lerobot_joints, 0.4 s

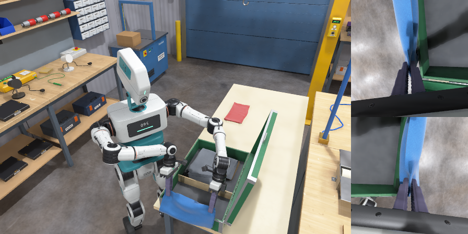R joints 103 5 -106 96 -95 87 55, 455 -16 168, 28 -22 -93, 54 -77 34, 8. L joints 85 27 -85 60 -83 67 -115, 657 123 166, 23 -38 -90, -52 73 -44, 7. Torso joints 397. Base. Camera 1316 -389 1319, -73 37 -57, 48 88 -4
{"right_j1.pos": 103.4, "right_j2.pos": 4.8, "right_j3.pos": -106.1, "right_j4.pos": 96.5, "right_j5.pos": -94.5, "right_j6.pos": 86.9, "right_j7.pos": 54.7, "right_grip.pos": 6, "left_j1.pos": 85.2, "left_j2.pos": 27.2, "left_j3.pos": -85.3, "left_j4.pos": 60.0, "left_j5.pos": -82.6, "left_j6.pos": 66.6, "left_j7.pos": -115.3, "left_grip.pos": 6, "t1.pos": 397.1, "forward.pos": 0.0, "left.pos": 0.0, "turn_left.pos": 0.0}

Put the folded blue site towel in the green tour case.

{"right_j1.pos": 103.2, "right_j2.pos": 1.7, "right_j3.pos": -105.5, "right_j4.pos": 95.8, "right_j5.pos": -94.1, "right_j6.pos": 87.7, "right_j7.pos": 57.1, "right_grip.pos": 4, "left_j1.pos": 85.6, "left_j2.pos": 31.3, "left_j3.pos": -85.7, "left_j4.pos": 64.8, "left_j5.pos": -82.9, "left_j6.pos": 68.2, "left_j7.pos": -114.1, "left_grip.pos": 4, "t1.pos": 397.1, "forward.pos": 0.0, "left.pos": 0.0, "turn_left.pos": 0.0}
